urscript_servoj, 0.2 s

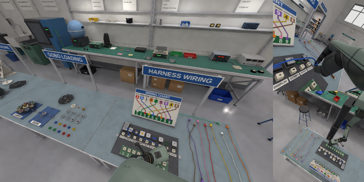R joints 82 -26 125 -53 -66 71, -36 -350 946, -27 -33 -91, -75 -53 41, 1, tips 18 42 149, 21 72 150, 9 54 76, -14 51 68. Torso joints 753. Base. Head -68 42. Camera 60 -78 1740, 27 -69 -67, -93 -37 0
servoj([1.4380, -0.4551, 2.1859, -0.9287, -1.1580, 1.2362])
rq_move(253)
set_thumb([0.018, 0.042, 0.149])
set_index([0.021, 0.072, 0.150])
set_middle([0.009, 0.054, 0.076])
set_ring([-0.014, 0.051, 0.068])
set_torso([0.753])
set_base([0.000, 0.000, 0.0000])
set_head([-1.1946, 0.7343])

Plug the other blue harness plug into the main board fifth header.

servoj([1.4133, -0.4531, 2.1832, -0.9437, -1.1770, 1.2512])
rq_move(255)
set_thumb([0.021, 0.058, 0.144])
set_index([0.023, 0.056, 0.145])
set_ring([-0.013, 0.051, 0.068])
set_base([0.016, 0.000, 0.0001])
set_head([-1.1931, 0.7345])
